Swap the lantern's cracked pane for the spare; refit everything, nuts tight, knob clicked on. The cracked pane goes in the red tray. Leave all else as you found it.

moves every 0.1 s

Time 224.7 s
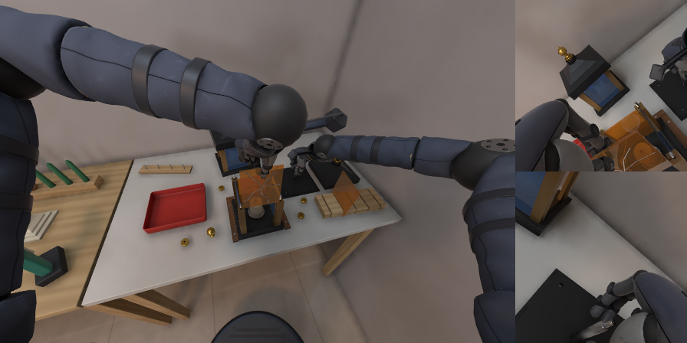C545 R538630384500600502473498596026t514526624i523567626m506568625r490540566l479539559e597552305 L500575325500600500524500403000t515460624i524450626m507449624r490459557l478459551e426510303 E500545

L500484500
hold
hold
hold
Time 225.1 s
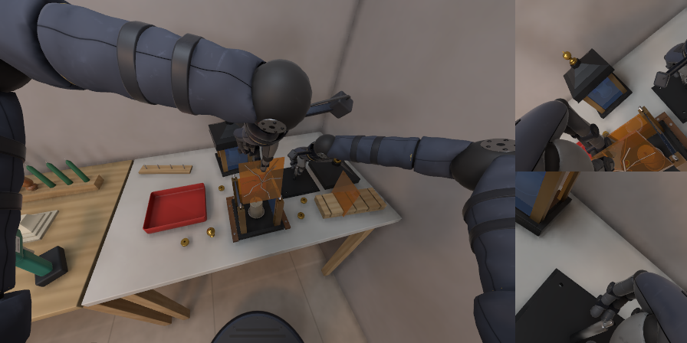C545 R538630384500600502473498596026t514526624i523567626m506568625r490540566l479539559e597552305 L499569325500600500524500403000t515460624i524449626m506449625r490458556l478458551e426508301 E500545

L487499504497493499500
L472497508494485498500
L458496512492478497500
L449495515491473496500
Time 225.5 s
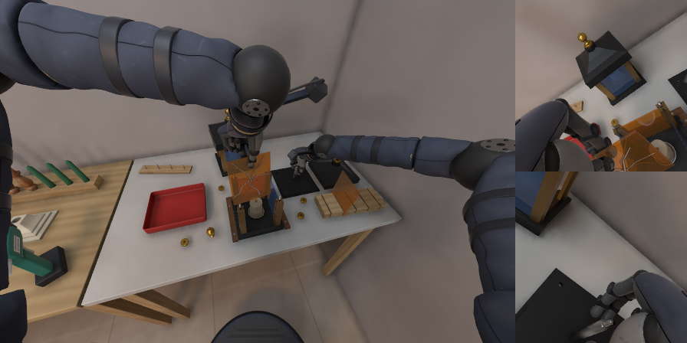C545 R538630384500600502473498596026t514526624i523567626m506568625r490540566l479539559e597552305 L489569328504600493542492410000t515460624i524449626m506449625r490458556l478458551e418509300 E500545

L446495516490471494500e462507489
L446497515491471493500
L446498514492471492500
L445499514492471492500
